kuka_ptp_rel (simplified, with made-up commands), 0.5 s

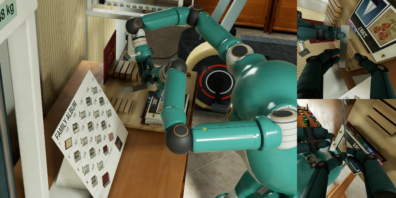R joints 99 96 -68 100 142 -87 94, 427 -270 143, -26 59 -77, 31 -70 -64, 0, tips 0 -6 144, 12 7 146, -12 7 146. L joints 108 28 -57 108 62 -69 40, 447 -204 160, 31 -67 -68, -32 60 -73, 34, tips 0 28 146, 12 -23 146, -12 -24 147. Torso joints 392. Base. Camera 691 1389 1104, -13 -84 -53, -99 12 5

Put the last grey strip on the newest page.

R: PTP_REL {A1 -0.03, A2 0.13, A3 -0.04, A4 0.13, A5 0.31, A6 0.07, A7 0.58}
R: SET_index({index_x 0.0, index_y -1.2, index_z -0.2})
L: PTP_REL {A1 -1.41, A2 0.88, A3 0.20, A4 -0.67, A5 -0.62, A6 3.86, A7 -4.75}
L: GRIP(34.0)
L: SET_index({index_x 0.0, index_y -2.1, index_z -0.1})
L: SET_middle({middle_x 0.0, middle_y -1.9, middle_z 0.1})
